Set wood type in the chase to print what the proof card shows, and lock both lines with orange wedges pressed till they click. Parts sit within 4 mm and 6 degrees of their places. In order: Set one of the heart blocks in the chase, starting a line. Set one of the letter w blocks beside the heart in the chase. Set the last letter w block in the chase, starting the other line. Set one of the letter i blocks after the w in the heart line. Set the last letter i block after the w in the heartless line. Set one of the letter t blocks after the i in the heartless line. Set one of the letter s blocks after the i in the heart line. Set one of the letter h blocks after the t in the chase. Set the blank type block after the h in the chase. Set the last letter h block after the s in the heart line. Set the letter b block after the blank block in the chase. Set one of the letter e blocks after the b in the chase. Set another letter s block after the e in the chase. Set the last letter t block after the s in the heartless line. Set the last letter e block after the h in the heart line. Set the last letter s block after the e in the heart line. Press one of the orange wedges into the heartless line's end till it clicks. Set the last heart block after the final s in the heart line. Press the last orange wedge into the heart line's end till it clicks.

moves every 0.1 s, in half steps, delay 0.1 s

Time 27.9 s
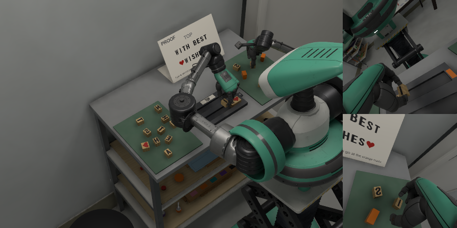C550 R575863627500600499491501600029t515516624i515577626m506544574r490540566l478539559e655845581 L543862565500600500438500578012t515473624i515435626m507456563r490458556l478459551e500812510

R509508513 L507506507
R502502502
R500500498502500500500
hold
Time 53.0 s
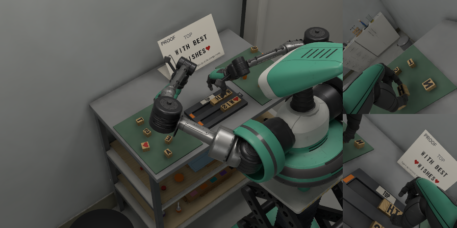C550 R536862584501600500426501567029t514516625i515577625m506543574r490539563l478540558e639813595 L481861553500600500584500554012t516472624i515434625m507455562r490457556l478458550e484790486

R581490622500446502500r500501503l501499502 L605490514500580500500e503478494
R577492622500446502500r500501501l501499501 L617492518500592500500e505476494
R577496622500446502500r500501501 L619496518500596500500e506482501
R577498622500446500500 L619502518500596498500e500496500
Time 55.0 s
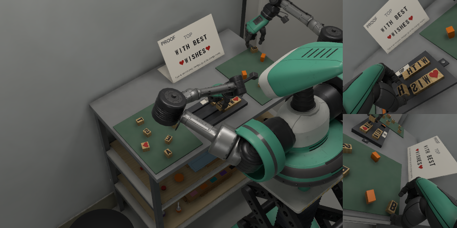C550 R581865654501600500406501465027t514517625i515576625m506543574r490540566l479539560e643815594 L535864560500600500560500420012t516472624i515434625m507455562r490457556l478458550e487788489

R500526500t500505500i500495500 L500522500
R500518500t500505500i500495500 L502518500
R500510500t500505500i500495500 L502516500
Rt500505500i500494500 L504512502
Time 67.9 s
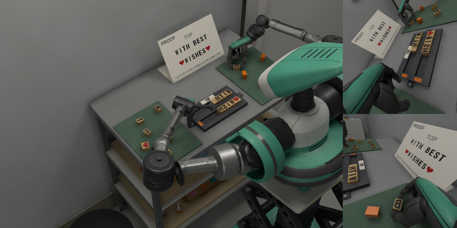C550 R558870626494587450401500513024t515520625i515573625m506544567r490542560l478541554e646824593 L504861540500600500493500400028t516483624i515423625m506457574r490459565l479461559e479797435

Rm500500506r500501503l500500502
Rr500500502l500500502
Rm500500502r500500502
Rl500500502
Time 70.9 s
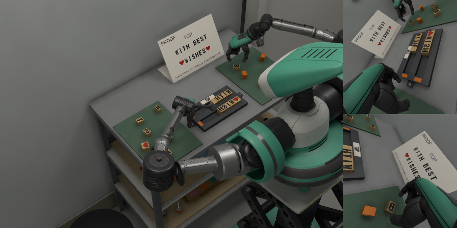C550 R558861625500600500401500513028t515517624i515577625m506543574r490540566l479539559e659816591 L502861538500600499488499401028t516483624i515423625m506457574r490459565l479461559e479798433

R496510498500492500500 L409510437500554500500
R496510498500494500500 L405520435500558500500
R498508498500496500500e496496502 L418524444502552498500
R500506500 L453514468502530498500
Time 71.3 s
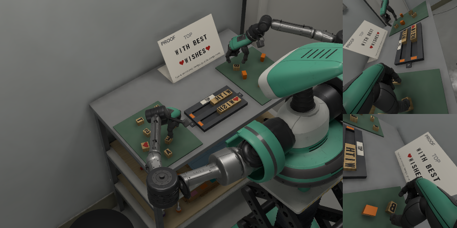C550 R557864625500600500400500508028t515517624i515577625m506543574r490540566l479539559e658817591 L484864526500600500453500412029t516483624i515423625m506457574r490459565l479461559e482804424

R500500500500498500500 L485504488500512500500
hold
hold
R500510500t500502500i500499500
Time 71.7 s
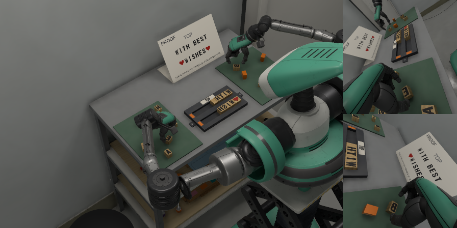C550 R557864625500600500400500507028t515517624i515577625m506543574r490540566l479539559e658816591 L483865525500600500448501414029t516483624i515423625m506457574r490459565l479461559e482804424

R500520500t500505500i500496500
R502528500t500505500
R502526500t500505500i500496500
R502522500t500504500i500496500
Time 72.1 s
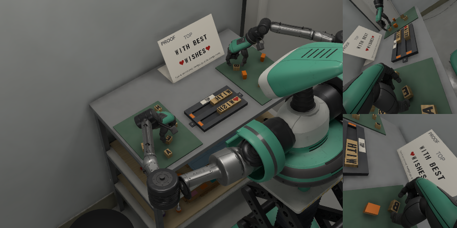C550 R557869625500600500400500507021t515522625i515573625m506543574r490540566l479539559e658818591 L483865525500600500449500414029t516483624i515423625m506457574r490459565l479461559e482804424

R500512500t500504500i500496500
R500504500t500504500i500496500
Rt500504500i500496500 L500500500
Rt500505500i500496500
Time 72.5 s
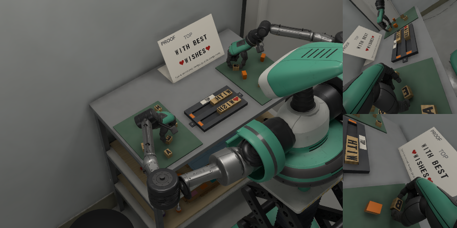C550 R557870625500600500400500507015t516526625i515569625m506543574r490540566l479539559e658819591 L483865525500600500449500414029t516483624i515423625m506457574r490459565l479461559e482804424

Rt500505500i500496500
Rt500503499i500497499
R500494500t500508498i501492498m500500498r500500498l500500498
R500486500t501513496i502487496m500500497r500500497l501500497
R500472500t501514496i502487496m500500497r500500497
R500458500t501514496i502486496m500500497r500500497l501501497
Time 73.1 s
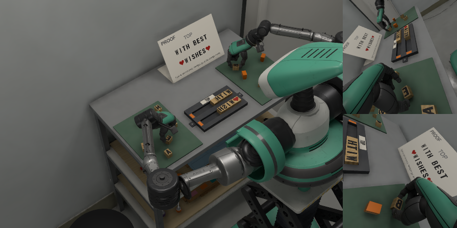C550 R557869625500600500400500507011t516529624i516567625m506544572r490540563l479539557e658818591 L483865525500600500449500414029t516483624i515423625m506457574r490459565l479461559e482804424

R493454489500504500500m500500497r500500497
R483466472500510500500m500500497r500500497l500500498
R466476442500524500500m500500497r500500497l500500498
R448482409500538498500e485486506
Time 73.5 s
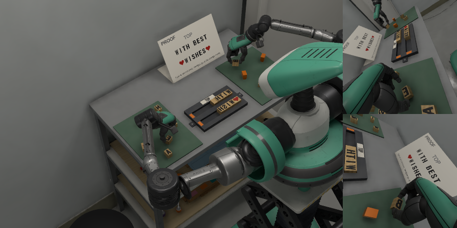C550 R555861622500600500401500512011t515529624i516567625m506544568r490540560l479540554e658816591 L483865525500600500449500414029t516483624i515423625m506457574r490459565l479461559e482804424

R433486386500548500500m500500497r500501498l500501498e467488510
R428490377500552500500e440494515
R428496377500552500500e416502514
R427500379500552500500m500501498r500501498l500501499e390508511
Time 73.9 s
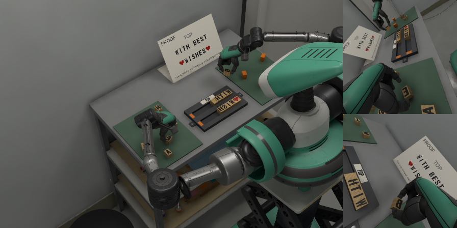C550 R541859596501600500412501547011t515529624i516567625m506544565r490541558l479541552e647814594 L483865525500600500449500414029t516483624i515423625m506457574r490459565l479461559e482804424

R427504381500552500500e371510503
R429512381500552500500e358512492
R441514399500544500500r499502499
R458516429500530500500
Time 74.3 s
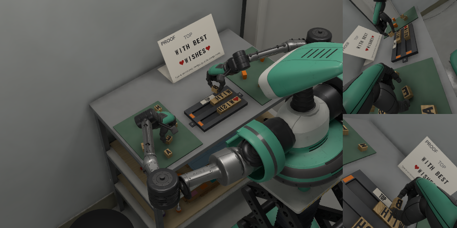C550 R528860576500600500431500572012t515529624i516567625m506545563r490542556l478542551e621817593 L483865525500600500449500414029t516483624i515423625m506457574r490459565l479461559e482805424

R478514461500518500500
R492508483
hold
hold
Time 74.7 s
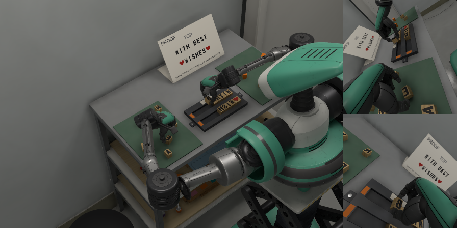C550 R524863568500600500439500579012t515529624i516567625m506545563r490543556l478542551e614818591 L483865525500600500449500414029t516483624i515423625m506457574r490459565l479461559e482805424

hold
R502510502 L500508500500498500500t500497500i500502500
R502520502500498500500 L500518500t500495500i500504500
R502524502 L502524500t499495500i499505500
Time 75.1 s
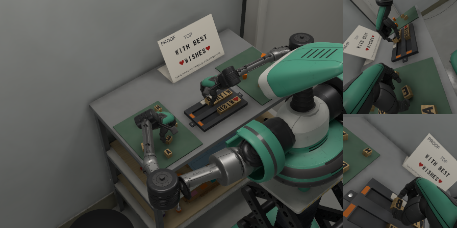C550 R524865568500600500438500579012t515529624i516567625m506545563r490543556l478542551e615819591 L483867525500600500449500414024t516480624i515426625m506457574r490459565l479461559e482805424

R500520502 L500524500t499495500i499504500
R502518502 L500518500t500496500i500505500
R504518500 L500510500t500496500i500505500
R506512503 L502504500t500496500i500505500
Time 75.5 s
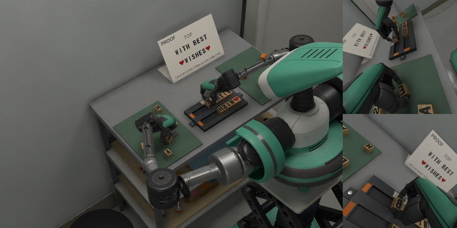C550 R524869569500600500438500579012t515529624i516567625m506545563r490543556l478542551e615821591 L483870525500600500449500414017t515476625i515430625m506457574r490459565l479461559e482805425

R507508505 Lt500495500i500505500
R507504507 Lt500495500i500505500
R507502505 Lt500499500i500502500
Rt502514496i501487497 Lt501494498i501507498m500500499l500499499
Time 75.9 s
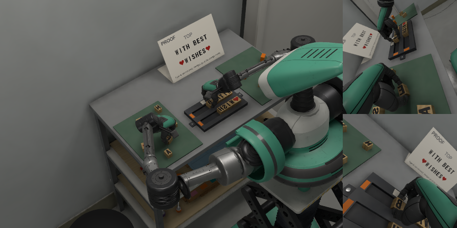C550 R526870570500600500438500579012t515529624i516567625m506545563r490543556l478542551e617822591 L483871525500600500449500414013t515473625i515433626m506457574r490459565l479461559e482805425

Lt501488496i502512496m500500497r500500497l501499498
Lt501485496i502514496l501499497
R500498500 Lm500500497r500500497
Lm500500497r500500497l500500498
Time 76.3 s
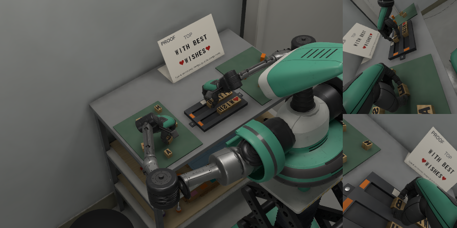C550 R526870570500600500438500579012t516529624i515567625m506545563r490543556l478542551e617822591 L483871525500600500449500414011t515472624i516434625m506457571r490459563l479460556e482805425

Lm500500497l500500498
Rt501510497i501489497 L500498500m500500497r500500497l500500498
R500500500t500503499i500496499 L500490500
Rt500499500i500501500 L500480500m500500497r500499497l500499498
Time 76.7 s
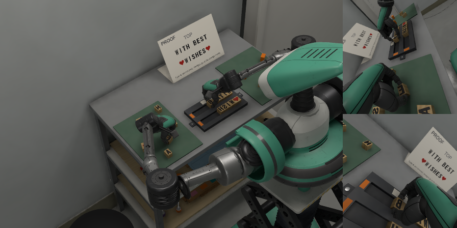C550 R526870570500600500438500579012t516528624i515567625m506545563r490543556l478542551e617822591 L483870525500600500449500414011t515472624i515434625m506457567r490459559l479460554e482805424

Rt500499500i500502500 L500464500
Rt500499500i500502500 L502456500498498500500m500500497r500499498l500499498
R500498500t500498500i500502500 L509460509500492500500
R500492500t500494500i500505500m500500502r500499501l500499501 L518476520500484500500m500499499r500499498l500499499
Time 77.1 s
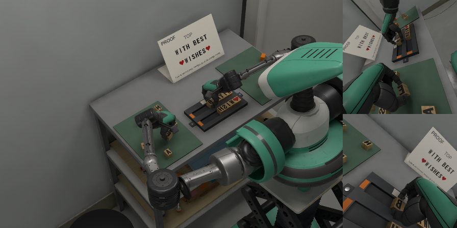C550 R526870570500600500438500579016t516526624i515570625m506545563r490543556l478542551e617822591 L483863525500600500451500413011t515472624i515434625m506457564r490458557l478459552e482805424

R500476500t500490500i501508500m500499506r500499502l500500503e500484502 L534484538500470500500
R504464500i500506500m500500506r500498506l500499503e504478504 L548488552498458500500
R519464508500496500500i500503500m500500506r500499504l501497504 L557488561500450500500
R542474519500488500500m500500505r500499507l501498504 L559492563500448500500
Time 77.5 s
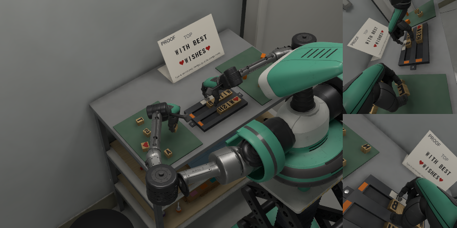C550 R527864570500600500438500578028t516517624i515577625m506544570r490541561l478540555e619818592 L491860535500600499475499403012t515472624i515434625m506456563r490458556l478458551e480801428

R574480539500478500500t499499500m500499504l500500503 L559494563500448500500
R603482552500470500500r500499503l500501503 L561498563500450500500
R620488558498466500500m500500501r500500501l501500502e671480500 L561500563502448500500e487460593
R624492559498464500500r500500501l501500501e676476478 L559500563502448500500e494460606
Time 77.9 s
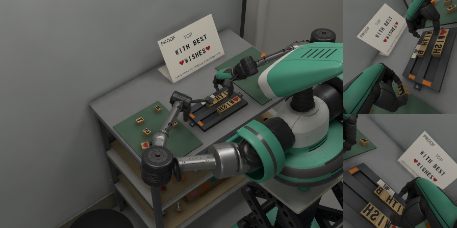C550 R548861581500600500422500563029t515516624i515577625m506543574r490540566l479539559e644816594 L505860549500600499515499401012t515472624i515434625m506456563r490458556l478458551e477795444

R622498558500464500500l501500501e670476457 L557502561502448500500e503464617
R620500558500464500500e660476438 L557506561500448500500
R618508558498466500500 L555510561500450500500
R610512555498468500500 L552510556502452500500
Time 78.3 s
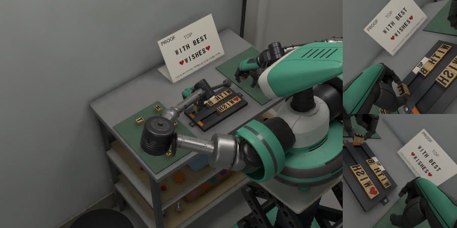C550 R572861592500600500409500542029t515516624i515577625m506544574r490540566l479539560e677811583 L516861561500600500548499412012t515472624i515434625m506456563r490458556l478458551e479788468

R586516542500476500500 L542514541500464500500
R555514527500482500500 L527512527500476500500
R525508513 L511508513
R507504505 L502502504502496500500
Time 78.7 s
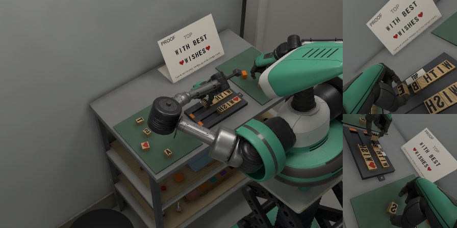C550 R582864597499600500405499532029t515516624i515577625m506544574r490540566l479539560e688809574 L521863566500600500560499420012t515472624i515434625m506456563r490458556l478458551e483789482

hold
L500500498
hold
hold
R498510500t500503500i500497500 L500510498
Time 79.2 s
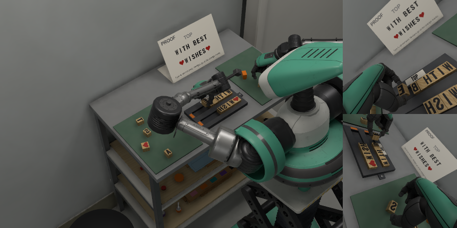C550 R582864597500600500405500532029t515516624i515577625m506544574r490540566l479539560e688809574 L521863566500600500560500420012t515472624i515434625m506456563r490458556l478458551e483789482

R498520500t500505500i500495500 L502520498
R500528500t500505500i500495500 L502524498
R500526500t500504500i500495500 L500520500
R500520500t500504500i500495500 L500518502
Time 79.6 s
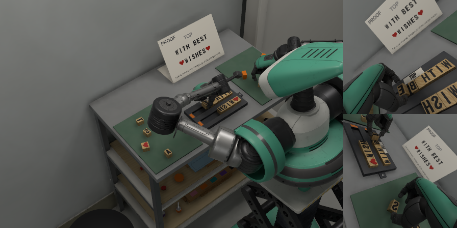C550 R582868598500600500405500532022t515521624i515572625m507544574r490540566l479539560e688809574 L521867566500600500560500420012t515472624i515434625m506456563r490458556l478458551e483791483

R500512498500502500500t500504500i500495500 L502516502
R500504500t500504500i500495500 L504512502
Rt500504500i500495500 L506508503
Rt500504500i500495500 L506504505
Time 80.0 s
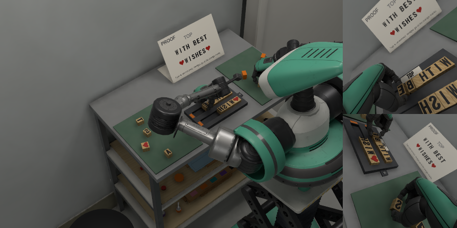C550 R582870597500600500406500533015t515525624i515567626m507544574r490540566l479539560e687810575 L522870566500600500560500420012t515472624i515434625m506456563r490458556l478458551e483793485

Rt500503499i500496499 Lt502486496m500499499r500499500
Rt500508498i501492497m500500498r500500498l500500498 L504500502
Rt501514496i502487495m500500497r500500497
Rt501515496i502487496m500500497r500500497l501500497
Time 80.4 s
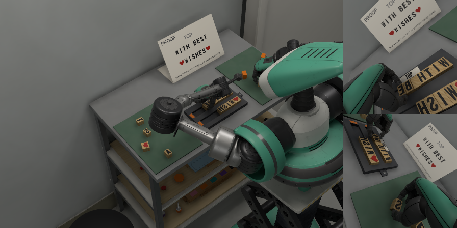C550 R582870598500600500406500533013t515526624i515564625m507544572r490540565l479539558e687810575 L523871567500600500560500420012t516472624i515434625m506455562r490457556l478458551e484793486

Rm500500497r500500497
Rm500500497r500500497l501500498
R500496500i502487496m500500497r500500497l500500498 Lt501493498i501507498
R500486500m500500497r500500497l500500498 Lt499500500i500501500
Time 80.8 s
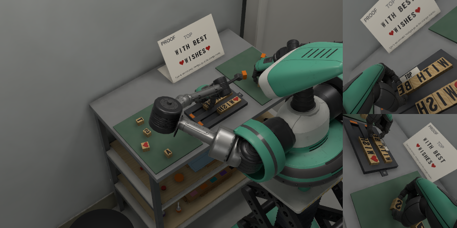C550 R582870597500600500406500533012t515527624i515565625m507544569r490540562l479539556e687810575 L523871567500600500560500420012t516472624i515434625m506455562r490457556l478458551e484793486

R500472500 Lt500501500i500499500
R500458500m500500497r500501497l500501498 Lt500501500i500498500
R500460498 Lt500501500i500498500
R500474498m500500497r500501498l500501498 L498496500t500502500i500497500
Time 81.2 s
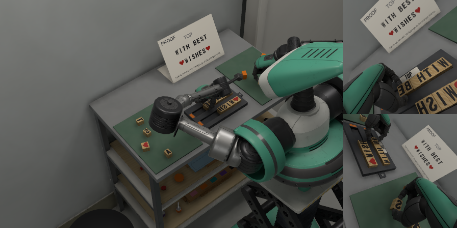C550 R582864598500600500406500533012t515527624i515565625m507544565r490541558l479540553e688809574 L523871567500600500560500420016t515474624i515432625m506455562r490457556l478458551e484793486

R491486495500502500500 L500486500t500510500i500491500m500501504r500502503l501502502
R473488487500506500500 L500468500t500510500i500490500m500502507r500503504l500501503e503478494
R445486471500514500500m500501499r500501499l500501499 L488462497500508500500t500507500i500494500m500502507r500502507l501502506
R413486454500522498500e418516563 L467466492500524500500i500499500m500500506
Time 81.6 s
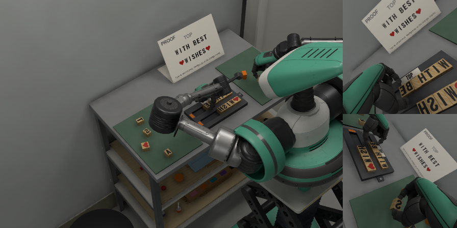C550 R579861596500600500407500536012t515527624i515565625m507544563r490541557l478541552e684810578 L523867567500600501560500420028t515483624i515423625m506457568r490459559l478460554e484790484

R398488446500524500500e397514569 L440476483500540500500m500500505r500500504l500500503
R401490448502522500500r499501499 L414484476500556500500l500500502e472498394
R414494456502522500500 L402488473500568500500m500500502r500500502e479498389
R424496459500520500500 L404488475500568500500e485510404
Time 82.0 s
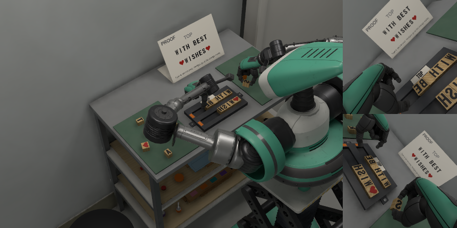C550 R560859586500600500413500550013t515527624i515565625m507545562r490542556l478542551e663812590 L509862564500600500533500406029t515484624i515423625m506457574r490460564l478461558e478789465

R432502462500518500500 L412492478500562500500l500500501e489524424
R433500466500516500500 L414494480500558500500
R433500466500516500500 L413496482502558500500e492546463
R432502464500518500500 L410500478500562500500e491564477
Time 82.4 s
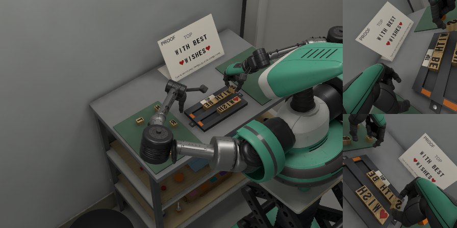C550 R546859579500600500420500561013t515527624i515565625m507545562r490542556l478542551e643815594 L491861560500600499491499400029t515484624i515423625m506457574r490460566l478461559e476795453

R430504462502518500500e397506500 L406502473500566500500e494568497
R426504461502518500500e396504492 L404504475500568500500e496562518
R422504459500520500500e393500482 L400506474502570500500e499548542
R420512457500520500500e388508473 L399514472500574500500
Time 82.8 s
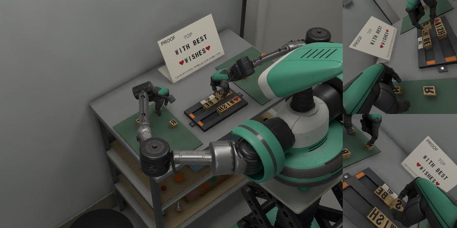C550 R531859571500600500429500570013t515527624i515565625m507545562r490542556l478542551e622816593 L473861555500600500449500414029t515484624i515423625m506457574r490460566l478461560e475807455

R424512459500518500500e401508470 L404512475500570500500
R439514469502514502500e425508471 L423516483500556502500
R460510479502510502500 L451512490500538502500
R483506490500506502500 L479506494
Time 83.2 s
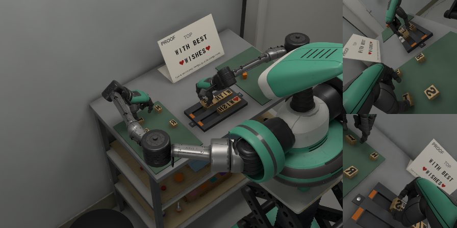C550 R517862564500600500438500578013t515527624i515565625m507545562r490542556l478542551e606817587 L455864551501600501418501443029t515484624i515423625m506457574r490460566l478461560e477811471

L494502497
hold
hold
R502510500 L502508502t500498500i500501500
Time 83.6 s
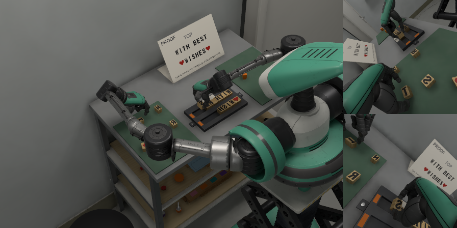C550 R516863563500600500439500579013t515527624i515565625m507545562r490542556l478542551e605818587 L454865550501600500415500447029t515484624i515423625m506457574r490460566l478461560e478811473

R504520500500502500500 L502518502t500495500i500505500
R504524500 L504524500t500495500
R502520500 L502524500t500495500i500505500
R500518500 L502520500t500496500i500505500
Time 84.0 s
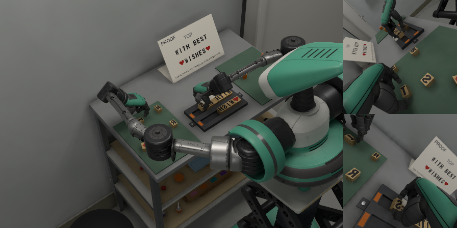C550 R516866563500600500440500580013t515527624i515565625m507545562r490542556l478542551e606820587 L454868550500600500415500447023t515480624i515427625m506457574r490460566l478461560e478812473

R502516500 L500512500t500496500i500505500
R504512502 Lt500496500i500505500
R507508505 Lt500496500i500505500
R507502505 Lt500495500i500505500
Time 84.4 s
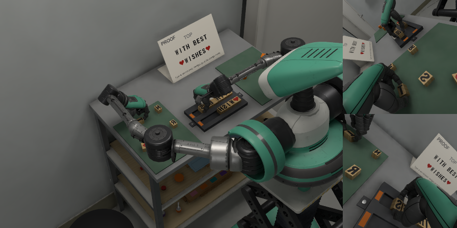C550 R517870564500600500440500580013t515527624i515565625m507545562r490542556l478542551e607821587 L454871550500600500415500447015t515475625i515433626m506457574r490460566l478461560e478813473

R506500503 Lt500499500i500501500
Lt500494498i500506498m500500499l501500499
Lt500489497i501511497m500500497r500500497l501500497
Lt501485496i502514496
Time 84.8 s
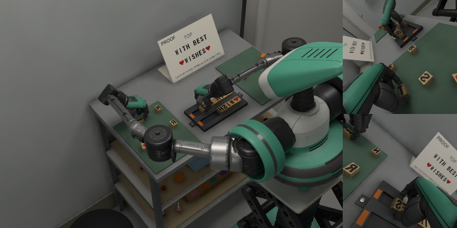C550 R517870564500600500440500580013t515527624i515565625m507545562r490542556l478542551e608821587 L454871550500600500415500447013t515474624i515435625m506457574r490460566l479461559e478813473

Lm500500497r500500497l501500497
Li502514496m500500497r500500497l500500498
Rt501507499i501493499 L500494500m500500497l500500498
Rt500499500i500499500 L500486500m500500497r500500497l500500498
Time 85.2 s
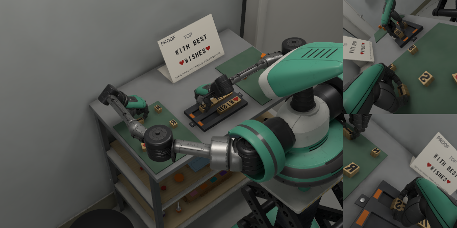C550 R517870564500600500440500580013t515527624i515565625m507545562r490542556l478542551e608821587 L454871550500600500415500447012t515473624i515435625m506457569r490460561l479461555e478813473

R500500500i500501500 L500472500
Rt500499500i500502500 L500458500m500500497r500499497l500499498
R502500500t500499500i500502500 L506456501500494500500
R502496500t500498500i500503500 L518468502500486500500m500500497l500499498
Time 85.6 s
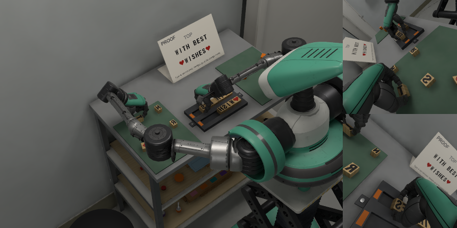C550 R517870564500600500440500580016t515525624i515566625m507545562r490542556l478542551e608821587 L454865551500600500415500447012t515473624i515435625m506457566r491459558l479460553e478811472

R500486500t500492500i500510500m500499504r500500503l500499503 L534482504500474500500m500499498r499499499
R500468500i500511500m500499506r500499504 L549486508500460500500
R509462505i500507500m499500507r500498507l501498506 L561488509500448500500e491486422
R526470517500502500500i500502500m499500506l501499503e524480515 L569490510500446500500m500499499r500499499l500499499e494482429
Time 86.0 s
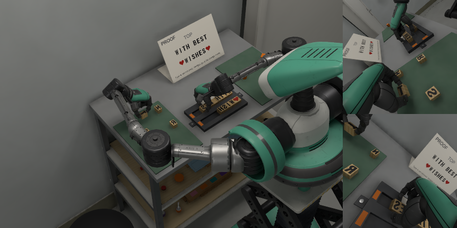C550 R518866564500600500440500580028t515518624i515577625m507544567r490542559l478541554e608819588 L461861552500600499428499430013t515473624i515435625m506456564r490458557l478459551e476809460

R554480536m500500505r500500503l500500503 L571492512500446498500
R584482558500504500500m500500504r500500502l500500502 L571494512502446498500
R607486571500506500500m500500502r500500502 L569496512502444500500
R614490576500506498500e631488519 L569496512500444500500
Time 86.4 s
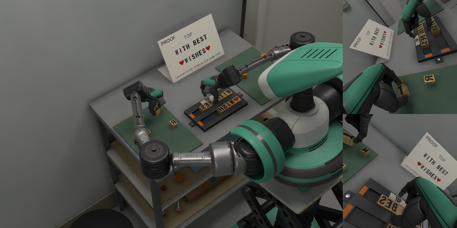C550 R530862573499600500441500581029t515516624i515577625m506544574r490541564l478540558e625817593 L475860554500600500459500409013t515473624i515435625m506455563r490458556l478458551e476806449

R612494575500506498500r500500502l501500501e636484510 L569498512500444498500
R612494575500506498500e637482496 L569500512500446498500
R612500573500506500500e637490482 L569504510500446500500
R612498575500506500500l500499501e634486469 L569500512500446500500
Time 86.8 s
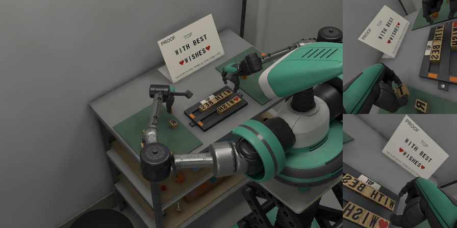C550 R553861588500600500445500583029t515516624i515577625m506544574r490540566l479540559e652814593 L489860556500600500496500400013t515473624i515435625m506455563r490458556l478458551e476803449

R612504575498506498500e630484459 L569504512500444500500
R612504575500506498500 L567504514500444500500
R610506575500506500500 L565506514500444500500
R610512573500506500500 L565512512500446500500
